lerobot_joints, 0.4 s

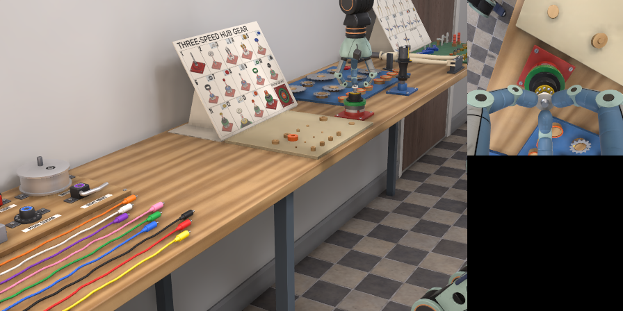R joints 9 27 101 2 43 -18, 475 -80 90, 0 0 -100, 99 13 0, 19, tips 0 -18 132, 15 9 132, -15 9 133. Torso joints 244. Base. Camera -612 1503 551, 67 -66 -33, -71 -70 -4
{"j1.pos": 9.2, "j2.pos": 26.8, "j3.pos": 101.1, "j4.pos": 2.0, "j5.pos": 43.1, "j6.pos": -18.1, "grip.pos": 14, "thumb_x.pos": 0.0, "thumb_y.pos": -18.4, "thumb_z.pos": 132.3, "index_x.pos": 15.5, "index_y.pos": 8.6, "index_z.pos": 132.2, "middle_x.pos": -14.5, "middle_y.pos": 8.6, "middle_z.pos": 132.6, "t1.pos": 244.4, "forward.pos": 0.0, "left.pos": 0.0, "turn_left.pos": 0.0}

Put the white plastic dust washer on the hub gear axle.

{"j1.pos": 9.1, "j2.pos": 28.0, "j3.pos": 101.5, "j4.pos": 2.0, "j5.pos": 41.4, "j6.pos": -18.1, "grip.pos": 3, "thumb_x.pos": 0.0, "thumb_y.pos": -15.1, "thumb_z.pos": 130.6, "index_x.pos": 12.0, "index_y.pos": 6.6, "index_z.pos": 130.2, "middle_x.pos": -12.2, "middle_y.pos": 6.8, "middle_z.pos": 130.8, "t1.pos": 244.4, "forward.pos": 0.0, "left.pos": 0.0, "turn_left.pos": 0.0}
